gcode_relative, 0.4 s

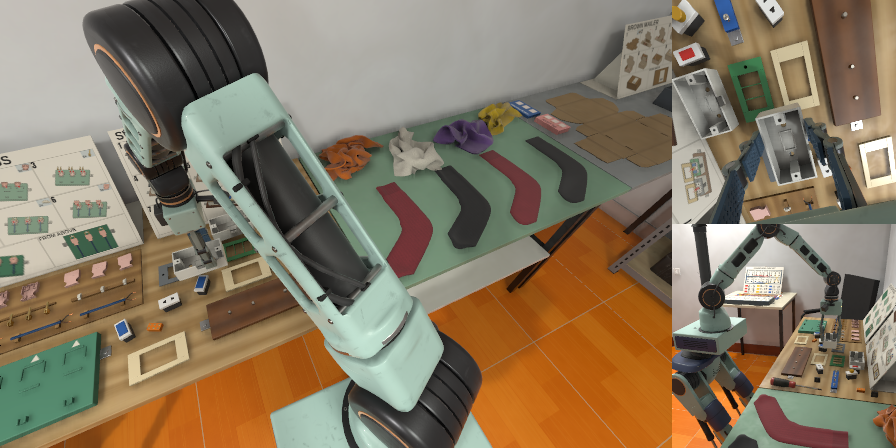R 506 231 95, 2 1 -100, -100 -3 -2, 62. Base. Camera -8 106 687, 60 -25 -76, -38 -93 0

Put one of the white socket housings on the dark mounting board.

G91 G1 X-95.8 Y-47.5 Z-4.0 A0.2 B0.1 C0.2 S52.4
